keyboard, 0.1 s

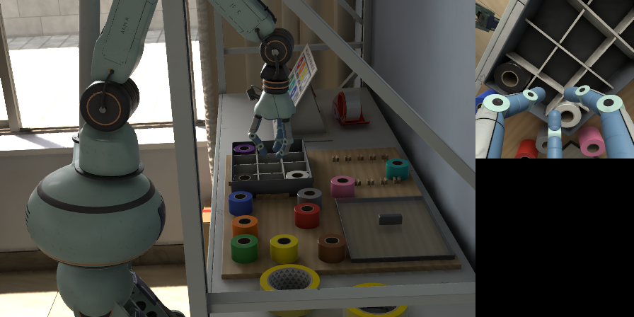R 54 631 1540, -6 100 3, 99 6 13, 28, tips 0 -22 147, 19 11 147, -19 11 147. Base. Camera 736, -2 39 92, 100 5 0

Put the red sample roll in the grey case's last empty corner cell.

> d7 s22 q1 x1
